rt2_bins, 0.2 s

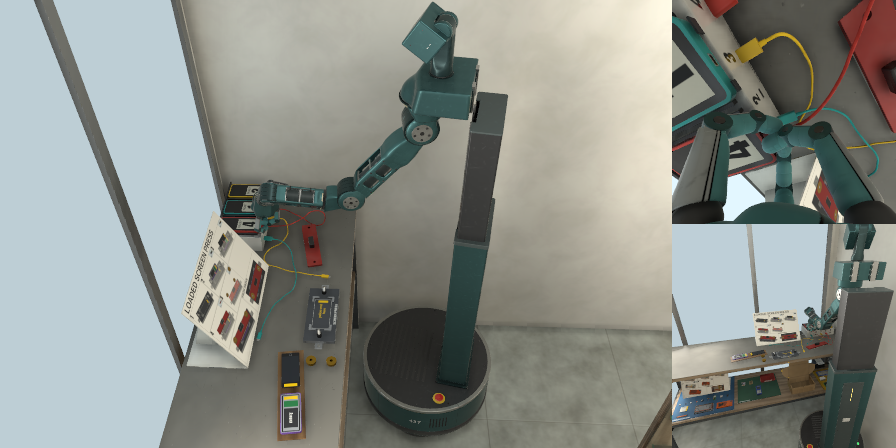R 595 61 70, 3 -7 -100, -70 71 -7, 11, tips 0 -11 136, -15 -8 123, -12 7 135. Base. Camera -141 1567 1646, 22 -69 -69, -96 -26 -5

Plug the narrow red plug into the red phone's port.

0 129 128 129 132 124 129 255 128 128 128 128 128 128 128 128 128 128 128 128
